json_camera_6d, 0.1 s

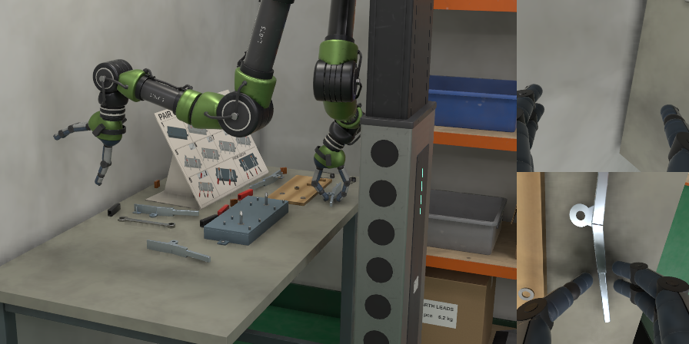R 216 69 2379, 10 96 26, 98 -5 -18, 22, tips 0 -20 145, 12 19 146, -12 19 147. L -439 -37 2017, -65 60 47, 65 76 -8, 126, tips 0 75 145, 12 -74 147, -12 -74 147. Base. Camera 1549, 0 -96 -28
{"right": {"position": [0.216, 0.069, 2.379], "rotation": [0.164, -0.272, 0.948, 0.982, -0.049, -0.184], "gripper": 0.022, "thumb": [0.000, -0.020, 0.145], "index": [0.012, 0.019, 0.146], "middle": [-0.012, 0.019, 0.147]}, "left": {"position": [-0.439, -0.037, 2.017], "rotation": [0.399, -0.252, 0.882, 0.648, 0.758, -0.077], "gripper": 0.126, "thumb": [0.000, 0.075, 0.145], "index": [0.012, -0.074, 0.147], "middle": [-0.012, -0.074, 0.147]}, "base": [0.000, 0.000, 0.000]}

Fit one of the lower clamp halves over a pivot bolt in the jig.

{"right": {"position": [0.216, 0.069, 2.378], "rotation": [0.164, -0.273, 0.948, 0.982, -0.049, -0.184], "gripper": 0.014, "thumb": [0.000, -0.016, 0.145], "index": [0.012, 0.014, 0.146], "middle": [-0.012, 0.014, 0.147]}, "left": {"position": [-0.439, -0.037, 2.017], "rotation": [0.399, -0.251, 0.882, 0.648, 0.757, -0.077], "gripper": 0.126, "thumb": [0.000, 0.075, 0.145], "index": [0.012, -0.074, 0.147], "middle": [-0.012, -0.074, 0.147]}, "base": [0.000, 0.000, 0.000]}
